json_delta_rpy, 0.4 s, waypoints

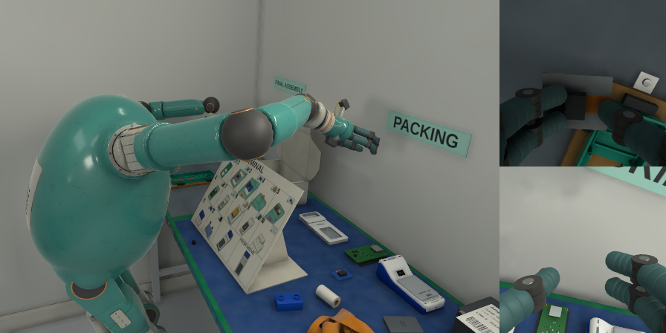R 619 -343 345, 87 -8 -49, 11 -93 34, 35, tips 0 -27 146, 12 26 147, -12 25 147. L 443 433 77, -1 3 -100, 30 -95 -4, 23, tips 0 20 145, 12 -20 146, -12 -20 146. Base. Camera -99 -1127 659, 40 85 -35, 91 -42 4

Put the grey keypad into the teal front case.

{"right": {"position": {"x": 0.0, "y": 0.0, "z": -0.1}, "thumb": {"thumb_x": 0.0, "thumb_y": -0.1, "thumb_z": 0.0}, "index": {"index_x": 0.0, "index_y": 0.1, "index_z": -0.1}, "middle": {"middle_x": 0.0, "middle_y": 0.1, "middle_z": -0.1}}, "left": {"position": {"x": -55.6, "y": -23.3, "z": 1.4}, "rotation": {"roll": 0.0, "pitch": 0.1, "yaw": 25.7}, "grip": 0.07, "thumb": {"thumb_x": 0.0, "thumb_y": -4.5, "thumb_z": -1.5}, "index": {"index_x": 0.0, "index_y": 3.3, "index_z": -0.5}, "middle": {"middle_x": 0.0, "middle_y": 3.2, "middle_z": -0.5}}, "base": {"forward": 0.0, "left": 0.1, "turn_left": 0.0}}
